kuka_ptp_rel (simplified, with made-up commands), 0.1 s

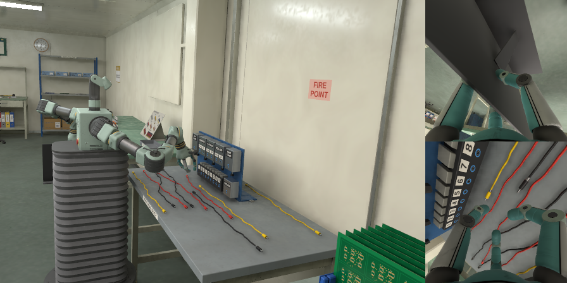R joints 57 54 -47 120 100 -115 -90, 516 -276 124, 43 7 -90, -90 -1 -43, 39, tips 0 -24 154, 26 15 131, -26 15 131. L joints 78 147 -107 112 -122 68 -136, -64 678 51, -2 25 -97, 3 -97 -25, 0, tips 0 7 146, 5 -6 146, -4 -6 145. Torso joints 374. Base. Camera -179 -2113 650, 40 90 -18, 91 -40 6

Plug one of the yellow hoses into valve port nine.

R: GRIP(138.0)
R: SET_index({index_x 9.4, index_y 5.5, index_z -1.0})
R: SET_middle({middle_x -9.4, middle_y 5.4, middle_z -1.0})
L: GRIP(57.4)
